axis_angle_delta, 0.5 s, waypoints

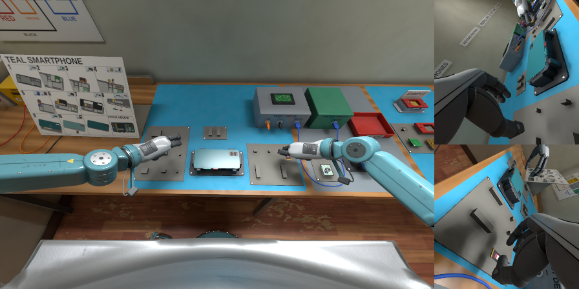R 440 -275 26, 36 -3 -93, 21 98 5, 13, tips 17 27 106, 17 67 108, 6 43 74. L 439 165 79, 50 -9 -86, -46 81 -36, 51, tips 15 -14 125, 21 -80 125, 4 -80 126. Base. Head 0 58. Camera 137 0 587, 53 0 -85, 0 -100 0

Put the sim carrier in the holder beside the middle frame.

right position: -0.1 0.0 0.0; rotation: -0.04 -0.26 0.97 11.1; gripper: 1.3; thumb: 0.0 0.0 0.0; index: 0.0 0.0 0.0; middle: 0.0 0.0 0.0
left position: 0.0 0.0 0.0; rotation: 0.29 0.95 -0.10 0.1; gripper: 5.0; thumb: 0.0 0.0 0.0; index: 0.0 0.0 0.0; middle: 0.0 -0.1 0.0
base: 0.0 0.0 0.0
head: 0.0 -0.1
